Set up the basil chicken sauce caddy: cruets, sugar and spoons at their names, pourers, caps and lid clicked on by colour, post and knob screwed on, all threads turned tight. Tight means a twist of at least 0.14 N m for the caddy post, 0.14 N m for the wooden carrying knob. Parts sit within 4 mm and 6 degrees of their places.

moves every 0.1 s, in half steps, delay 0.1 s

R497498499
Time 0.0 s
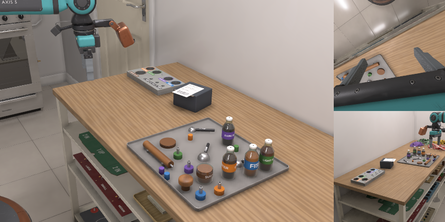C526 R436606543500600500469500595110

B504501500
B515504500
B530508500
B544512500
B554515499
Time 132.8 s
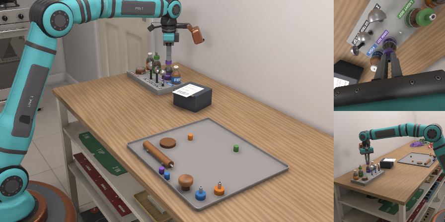C526 R502637672500600500504500600009

hold
R499506498
R499514498
R499524498
R498528496
R499534498
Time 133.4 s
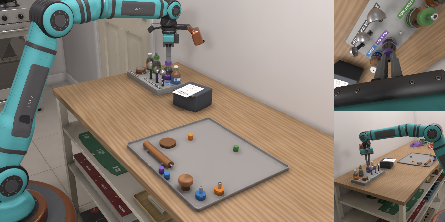C526 R502639672500600500504500600009

R499538498
R499540498
R499534498
R499520498
R499506498
R499496498
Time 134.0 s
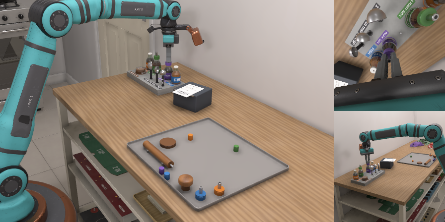C526 R502639672500600500504500600009

R499488498
R498486496
R498486496
hold
hold
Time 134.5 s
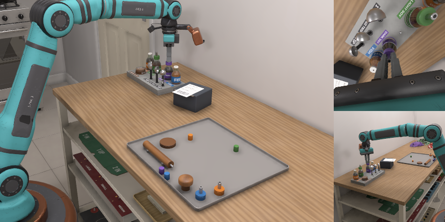C526 R502638672500600500504500600009

hold
hold
R499500498
R499504498
R499506498
R498504496500500500513
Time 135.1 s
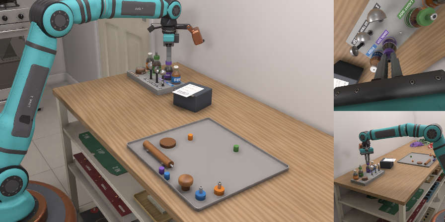C526 R502639672500600500504500600009

hold
hold
R499498498
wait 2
R499478498
R498458492
R502444468
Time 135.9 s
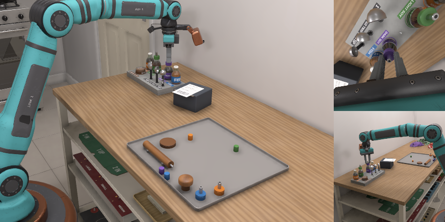C526 R502638672500600500504500600022

R505444435
R511458392
R514476359
R516492335
R517502324
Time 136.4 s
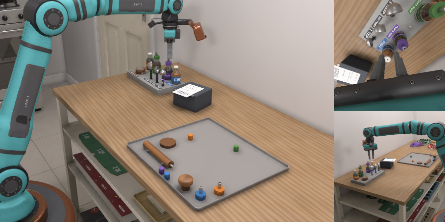C526 R503630657500600500504500600022

R517508319
R517510319499500498506
R516510318
R516510318
R518510317
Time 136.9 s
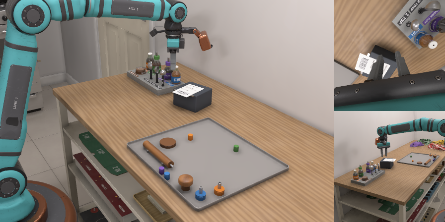C526 R507632623500600500504500600028

R518510318
R518512318
R517512319
R516512318
R517510319500502500500
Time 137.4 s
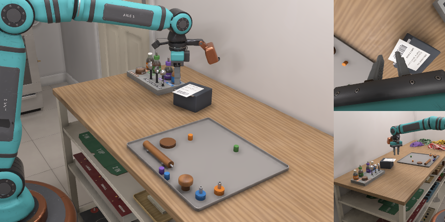C526 R510635589500600500504500600028

R517510319
R518510318
R518512318
R518510318
R517510319
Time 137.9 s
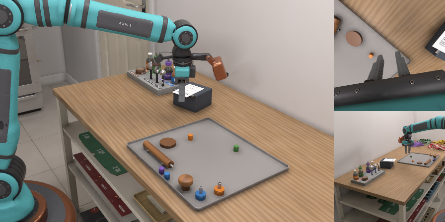C526 R513637555500600501505499600028

R517510319
R517510319
R518510318
R518512318
R518512318
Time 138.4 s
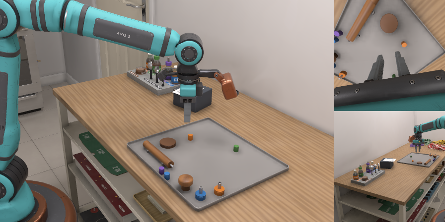C526 R517640522500600501505499600028

R518512318
R518510318
R518512318
R518512321
R516522331
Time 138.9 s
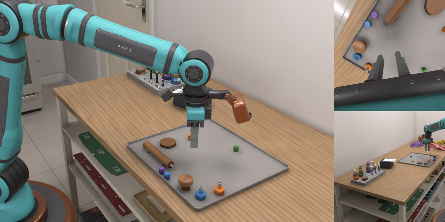C526 R520642488500600501505499600028

R515528347
R512540382
R508544422
R504536460
R500520482
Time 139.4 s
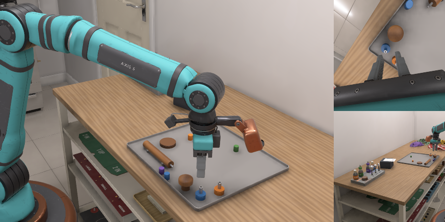C526 R523649463500600501505499600028

R499508494
hold
hold
hold
hold
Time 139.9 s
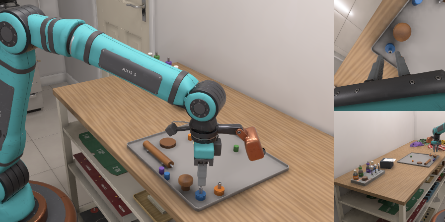C526 R523651462500600500505500600028

hold
R497496504
R496498506
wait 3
R498496501
hold
hold
R498512501
R500526500
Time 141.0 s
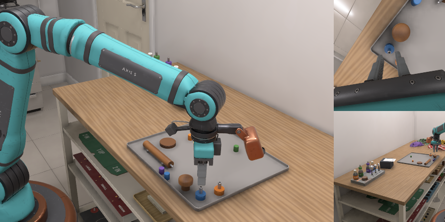C526 R523651462500600500505500600028

R501540502
R501546502
R499544503
R498536501
R498524501
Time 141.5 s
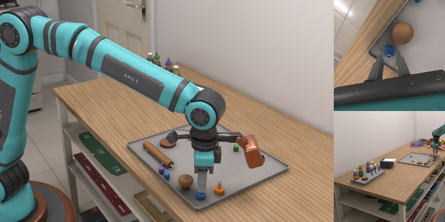C526 R523659462500600500505500600028

hold
hold
hold
R496498502500500500472
hold
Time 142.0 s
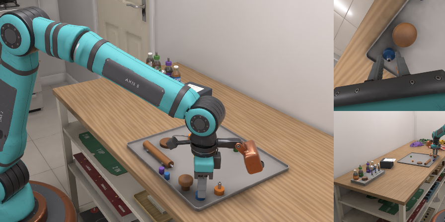C526 R523662462500600500505500600027

hold
hold
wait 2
R498476501
R498452505
R497418526
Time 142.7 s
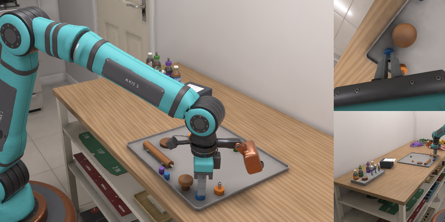C526 R523661462500600501505499600008

R493398553
R491396594
R489406629
R487426657
R485444671
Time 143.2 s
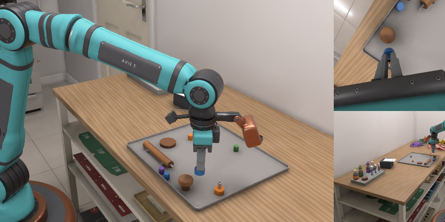C526 R522644476500600500505500600008

R484458678
R484470682
R484476682
R483480685
R483478685
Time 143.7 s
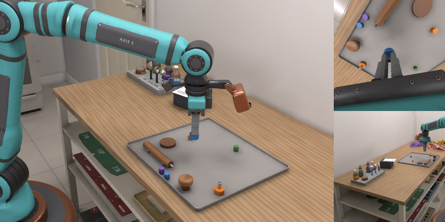C526 R520637509500600500505500600008

R483480685500498500500
R483482685
R483482685
R483480685
R483480685
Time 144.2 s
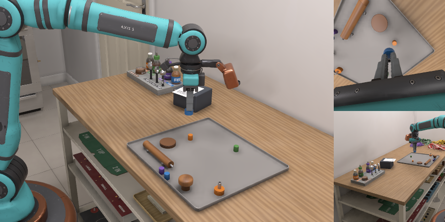C526 R518634544500600499504501600008

R485480684
R485482684
R486482686
R485482684
R485482684
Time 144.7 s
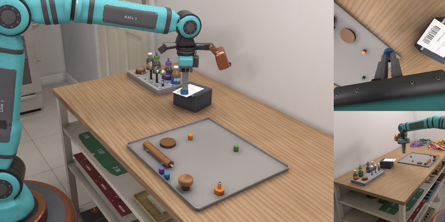C526 R515630578500600499504501600008

R485480684
R486482686502498499500
R485480684
R485482684
R485482684
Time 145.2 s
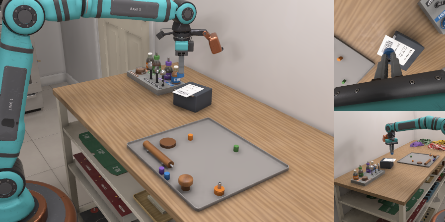C526 R513627613500600499503501600008

R485484684
R484486682
R486494673
R488506654
R490522615
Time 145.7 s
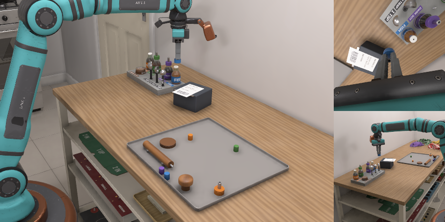C526 R511625647500600499503501600008

R492536573
R496532536
hold
hold
hold
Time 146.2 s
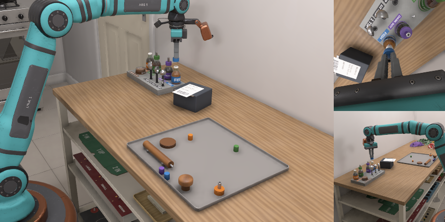C526 R510630659500600500503500600008

hold
R499498498
hold
hold
R500498496
R499498494
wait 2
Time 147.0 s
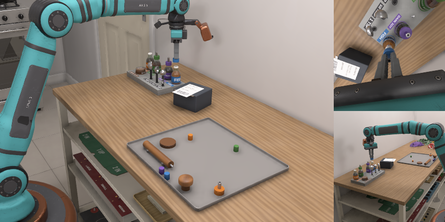C526 R510631659500600500503500600008

hold
R501510497
R501522497
R501528497
R499528498
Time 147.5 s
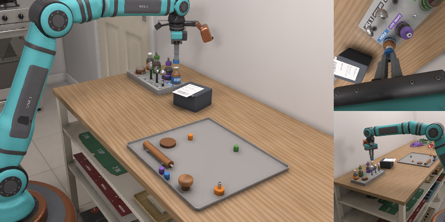C526 R510633659500600500503500600008

R499524498
R499522498
hold
R498508496
hold
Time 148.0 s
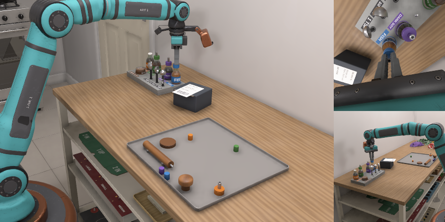C526 R510637659500600500503500600008

hold
hold
R499504498
R499512498
R499522498
R499528498
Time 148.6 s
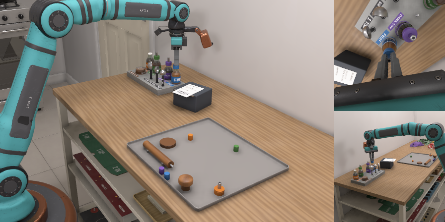C526 R510639659500600500503500600008

R499534498
R499538498
R499538498
R499536498
R499522498
R499506498
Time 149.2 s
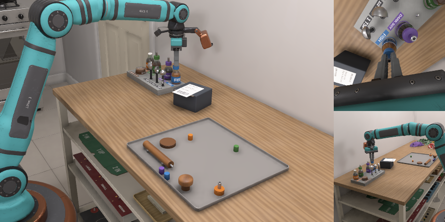C526 R510639659501600500503500600009

R499496498
R498490496
R498486496
hold
hold
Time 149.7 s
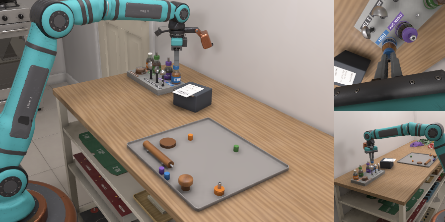C526 R510639659500600500503500600008

hold
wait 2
R499498498
R499502498
hold
R499500498500500500514
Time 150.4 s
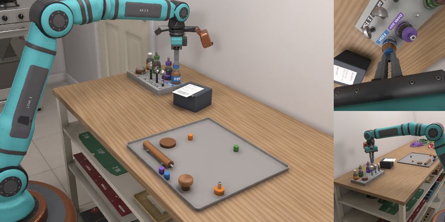C526 R510638659500600500503500600008

hold
hold
hold
hold
hold
R498478496
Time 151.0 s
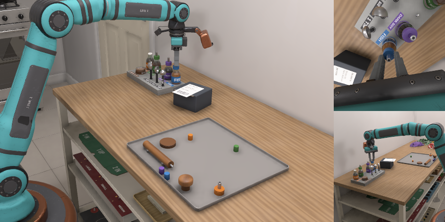C526 R510638659500600500503500600022

R498460492
R503446470
R507446438
R513460397
R517478364
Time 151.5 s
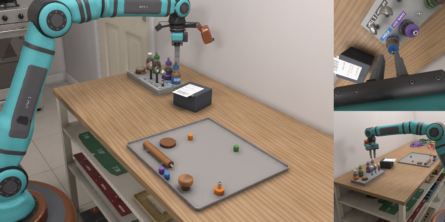C526 R511631652500600500503500600022

R520494340
R521504328
R523508323500498500500
R523510323500498500506
R523512323
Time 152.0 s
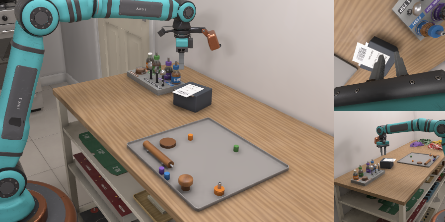C526 R515631622500600500502500600024

R523512323
R523512323
R522510321
R522512321
R522512321
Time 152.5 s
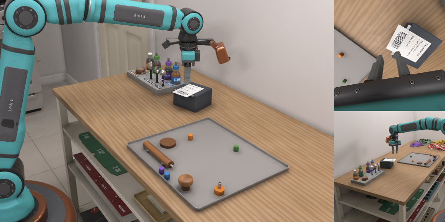C526 R520634588500600501502499600028

R523512323499498498500
R523512323
R523514323
R523512323
R523512323
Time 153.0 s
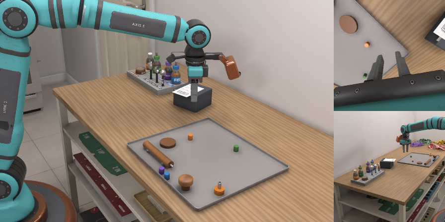C526 R524637555500600501501499600028

R524512325498498501500
R524512325
R524512325
R523512323
R523512323
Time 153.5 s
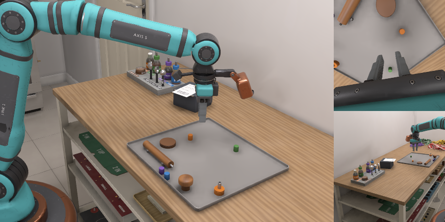C526 R529640522500600501501499600028

R523512323
R524514325
R522512326
R523516327497498499500
R520522335
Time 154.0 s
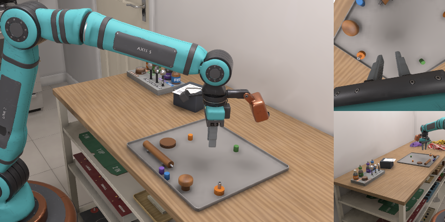C526 R533643489500600501500499600028

R519532351
R513540388
R508546427
R504534462
hold
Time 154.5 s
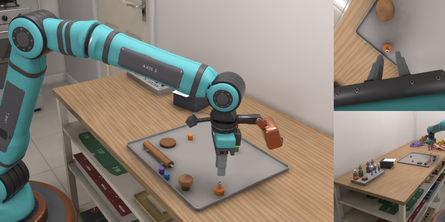C526 R536650468500600500500500600028

hold
hold
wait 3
R497498504
R496496506
hold
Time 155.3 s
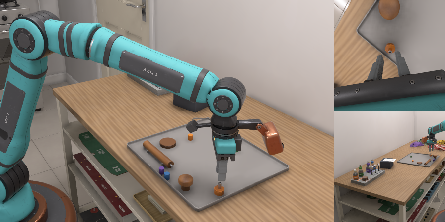C526 R536651467500600500500500600028

R497496504
hold
hold
R498512501
R499526503
R499540503
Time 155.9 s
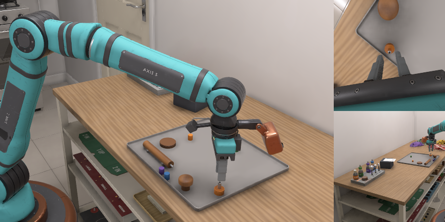C526 R536653467500600500500500600028

R499546503
R498544501
R498538501
hold
R498512501
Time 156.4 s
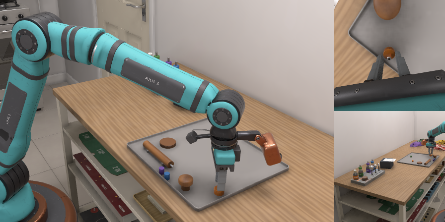C526 R536661468500600500500500600028

hold
hold
R498498501500500500472
hold
hold
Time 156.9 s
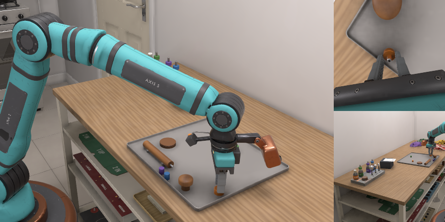C526 R536662468500600500500500600009

hold
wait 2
R497478504
R496458511
R488442539
R480438572
